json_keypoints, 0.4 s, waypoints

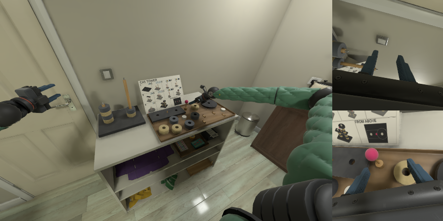R 849 -591 962, 69 26 -67, 35 -94 -1, 86. L 840 294 1221, 90 -43 0, 0 0 100, 44. Base. Head -22 34. Camera 143 -35 1458, 76 -31 -57, -38 -93 0
{"right": {"points": [765.6, -622.0, 1042.4, 830.3, -540.8, 962.2, 867.3, -640.3, 961.5]}, "left": {"points": [731.7, 346.2, 1221.1, 839.9, 294.3, 1252.7, 839.9, 294.5, 1189.2]}, "base": [0.0, 0.0, 0.000], "head": [-0.388, 0.595]}

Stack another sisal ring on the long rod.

{"right": {"points": [780.1, -666.3, 1023.6, 845.3, -585.7, 943.1, 882.1, -685.4, 943.2]}, "left": {"points": [731.4, 347.1, 1220.9, 839.6, 295.3, 1252.6, 839.6, 295.4, 1189.1]}, "base": [-0.1, -0.1, -0.001], "head": [-0.386, 0.595]}
